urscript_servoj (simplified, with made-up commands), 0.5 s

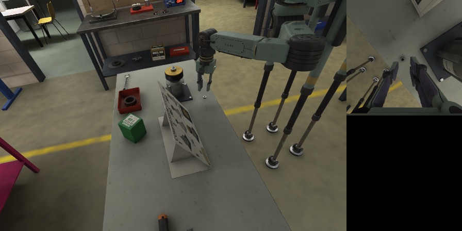R joints -57 98 90 129 88 85 -117, 614 -45 72, 7 1 -100, 71 -70 4, 29. Torso joints 618. Base. Camera 984 651 638, -18 -70 -69, -93 35 -11
servoj([-1.0007, 1.7085, 1.5654, 2.2463, 1.5274, 1.4777, -2.0383])
rq_move(194)
set_torso([0.618])
set_base([0.000, 0.000, 0.0000])

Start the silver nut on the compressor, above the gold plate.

servoj([-0.9847, 1.6573, 1.6569, 2.2029, 1.5542, 1.4467, -2.1441])
set_base([0.000, 0.000, -0.0001])
